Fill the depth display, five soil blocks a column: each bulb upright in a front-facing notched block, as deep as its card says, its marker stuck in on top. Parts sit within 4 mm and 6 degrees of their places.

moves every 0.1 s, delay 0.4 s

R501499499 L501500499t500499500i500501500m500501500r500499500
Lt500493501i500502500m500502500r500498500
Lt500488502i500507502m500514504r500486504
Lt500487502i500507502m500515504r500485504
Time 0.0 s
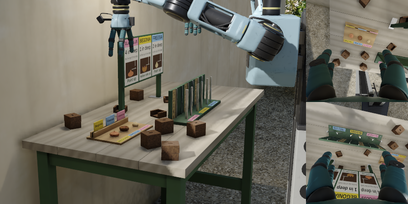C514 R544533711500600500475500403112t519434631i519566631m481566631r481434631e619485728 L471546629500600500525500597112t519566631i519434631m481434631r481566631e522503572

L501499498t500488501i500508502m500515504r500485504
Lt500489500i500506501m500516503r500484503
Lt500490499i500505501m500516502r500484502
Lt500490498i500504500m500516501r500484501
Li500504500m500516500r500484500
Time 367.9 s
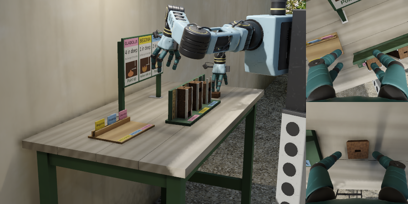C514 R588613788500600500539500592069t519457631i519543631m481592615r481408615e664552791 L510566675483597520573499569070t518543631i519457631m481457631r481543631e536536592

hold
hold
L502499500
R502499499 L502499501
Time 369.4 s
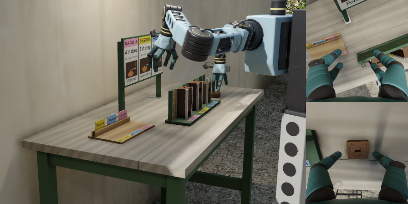C514 R588614788500600500538500592069t519457631i519543631m481592615r481408615e664552790 L509566673482597519573500568070t518543631i519457631m481457631r481543631e537536592

R501506500
R501504499
hold
hold
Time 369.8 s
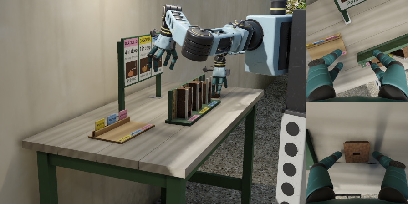C514 R588619789500600500537500593069t519457631i519543631m481592615r481408615e664554790 L509566673482597519573500568070t518543631i519457631m481457631r481543631e537536592

R501500500
hold
hold
Rt500510500i500490500
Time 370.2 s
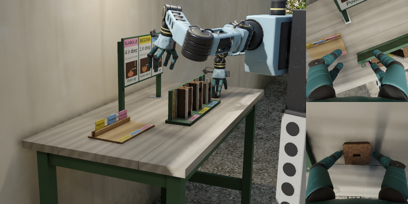C514 R588620789500600500537500593069t519457631i519543631m481592615r481408615e664554790 L508566673482597519573500568070t518543631i519457631m481457631r481543631e537536592

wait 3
Rt500503500i500495500
Rt499504499i500492500
Rt499506499i500490499
Rt499507499i500489499
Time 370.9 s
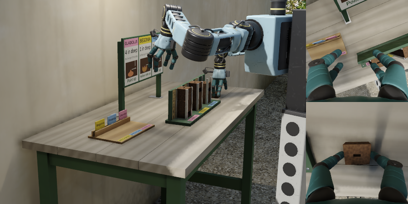C514 R588620789500600500537500593053t519466631i519535631m481592615r481408615e664554790 L508566673482597519573500568070t518543631i519457631m481457631r481543631e537536592

Rt500507499i500487498
Rt500508499
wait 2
R501494499
R501487499
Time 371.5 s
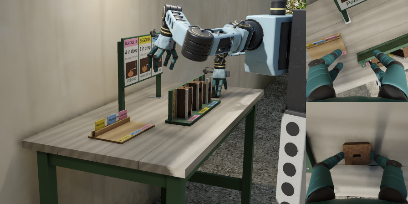C514 R588620789500600500537500593051t518467631i519534631m481592615r481408615e664554790 L508566673482597519573500568070t518543631i519457631m481457631r481543631e537536592

R500474496
R497462491
R493450481499500499500
R488442473499501499500
R485437466499501498500
R484436462499502498500
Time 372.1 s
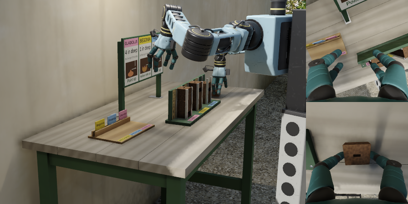C514 R588615788500600500537500593051t518467631i519534631m481592615r481408615e664552791 L508566673482597519573500568070t518543631i519457631m481457631r481543631e537536592

R482439456499502497500e464472498
R479446450499502497500e460464495
R476461443499502497500e455462490
R474476438499503497500e451472484
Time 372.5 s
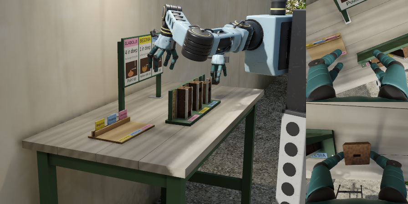C514 R585598780500600500538500592051t518467631i519534631m481592615r481408615e660547791 L509566673482597519573500568070t518543631i519457631m481457631r481543631e537536592

R476492441e455486481
R479501449498502498500
R485505463
R491506476
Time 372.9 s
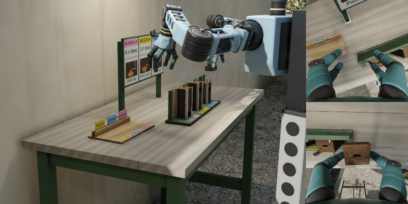C514 R577579764503600499540499591051t518467631i519534631m481592615r481408615e646536790 L508566673482597519573500568070t518543631i519457631m481457631r481543631e537536592

R497508487499501500500
R500510495
R501510499
R501508500
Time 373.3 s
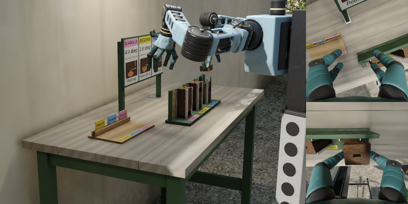C514 R569577746506600498543499590051t518467631i519534631m481592615r481408615e632533783 L508566673483597519573500568070t518543631i519457631m481457631r481543631e537536592

R501505500
hold
R502501500
hold
